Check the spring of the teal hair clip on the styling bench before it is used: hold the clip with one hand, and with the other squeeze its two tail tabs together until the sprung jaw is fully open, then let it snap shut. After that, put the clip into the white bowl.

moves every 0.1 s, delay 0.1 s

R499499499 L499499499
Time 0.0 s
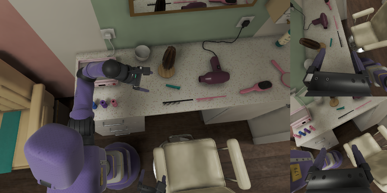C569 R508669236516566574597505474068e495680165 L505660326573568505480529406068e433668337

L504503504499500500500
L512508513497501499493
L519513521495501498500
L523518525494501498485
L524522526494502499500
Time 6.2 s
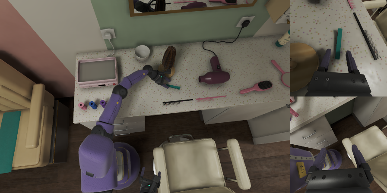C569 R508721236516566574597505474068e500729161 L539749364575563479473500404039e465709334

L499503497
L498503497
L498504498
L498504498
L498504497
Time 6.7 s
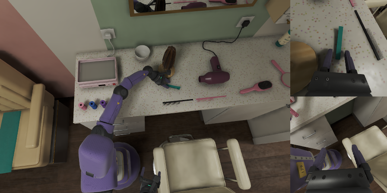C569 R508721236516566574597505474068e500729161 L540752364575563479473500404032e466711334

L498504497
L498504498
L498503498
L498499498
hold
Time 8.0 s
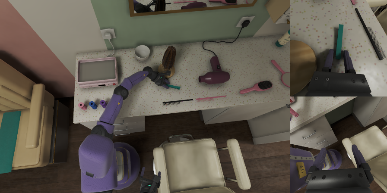C569 R508721236516566574597505474068e500729161 L539753364575563479473500404019e466712334

hold
hold
R499499502500499498500 L498496497
R499500510500495494500 L497488496499500501500
R498500518500492491500 L496480496498500501500
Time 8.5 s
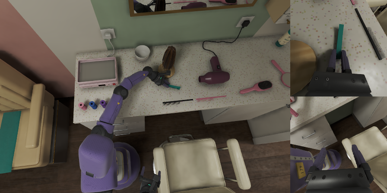C569 R508721238516565574597503476068e500729162 L539752364575563479473500404013e466712334

R498500524500490488500 L493477494496500501500
R498499528501489486500 L490476492495500501500
R498499531501489485500 L488477490495500502500
R498499532500489485500 L486478488495500502500
R498498532500489485500 L483481486495500502500
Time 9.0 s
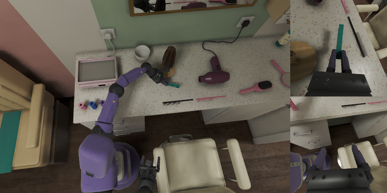C569 R508722253517561577598479496068e507729174 L535740361573563474474491404013e461706335

R498498532501489485495 L480483485495500502500
R498498532501489485500 L478484484495500502500
R498498532501490485492 L477486482495500502500
R498499531501491485500 L477489481495500503500e478528505
R498499530500491486496 L477491479495501503500e490551504
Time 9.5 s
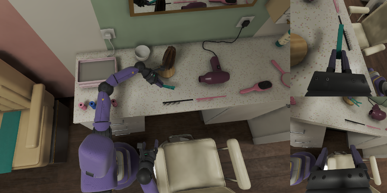C569 R508721272517557581587453515060e512728189 L525732354571563469475481405013e446706337

R499499531500490485500 L476492479495500503500e500554500
R499499532501490484496 L474494480495499503500
R499499531501491484500 L473495480495500503500
R499499530500491484496 L472496479495500503500
R499500496500501501500 L498499499500500500500
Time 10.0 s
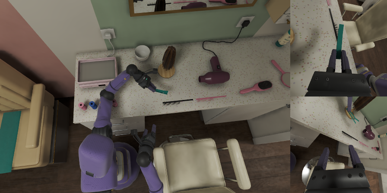C569 R507722290518552584566430529048e513725203 L515729346569564465477473406013e443729337

L498498500
hold
hold
R499499500
hold
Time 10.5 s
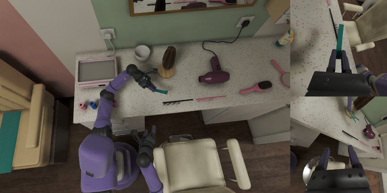C569 R507722288518552583569433528048e513725202 L515728346569563465477473406013e443729337

L499499496
L500497493500502500500
L502494488500506500500
L504492482499508500500
L504491477499510501500
